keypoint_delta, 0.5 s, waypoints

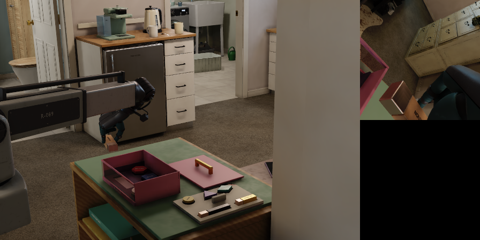R -272 620 1736, -16 91 38, -94 -2 -35, 10, tips 15 26 122, 15 69 123, 7 32 75, -8 28 68, -17 30 59. Base. Camera 1554, -1 30 95, 100 3 0

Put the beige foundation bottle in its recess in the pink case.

R562503391474501490495501490t501518495i503481496m500500496r500500498l500500499 B500500500
